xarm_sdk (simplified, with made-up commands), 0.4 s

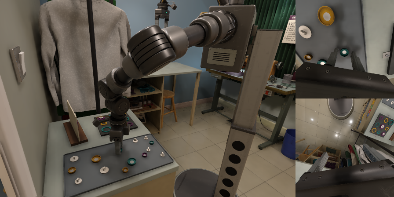R 457 -24 488, 0 0 -100, 0 100 0, 110. L 329 564 22, 0 -1 -100, 48 -87 0, 40. Base. Camera -74 1021 504, 47 -80 -38, -85 -52 3
right.set_servo_cartesian([456.7, -24.2, 488.3, -180.0, 0.0, 180.0])
right.set_gripper_position(850)
left.set_servo_cartesian([329.0, 563.5, 21.6, 179.7, 0.2, 29.0])
left.set_gripper_position(310)
base.move(0.0, 0.0, 0.0)

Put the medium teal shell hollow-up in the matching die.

right.set_servo_cartesian([456.3, -24.5, 488.3, -180.0, 0.0, 180.0])
left.set_servo_cartesian([328.4, 563.8, 21.3, 180.0, -0.3, 28.5])
left.set_gripper_position(179)
